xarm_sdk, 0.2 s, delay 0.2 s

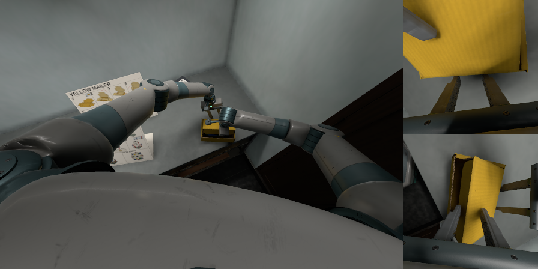R 548 -29 121, 31 4 -95, 94 13 31, 46. L 660 5 43, -8 -32 -94, -12 94 -31, 48. Base. Camera 118 11 874, 44 8 -90, 18 -98 0
right.set_servo_cartesian([548.1, -28.9, 120.6, 162.1, 0.1, 97.6])
right.set_gripper_position(303)
left.set_servo_cartesian([660.1, 4.8, 42.7, -161.8, -6.6, -174.7])
left.set_gripper_position(321)
base.move(0.0, 0.0, 0.0)

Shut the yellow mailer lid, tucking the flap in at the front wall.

right.set_servo_cartesian([539.9, -29.7, 96.6, 158.1, -0.2, 97.7])
right.set_gripper_position(302)
left.set_servo_cartesian([660.0, 4.7, 42.5, -161.9, -6.7, -174.7])
base.move(0.2, 0.0, 0.0)
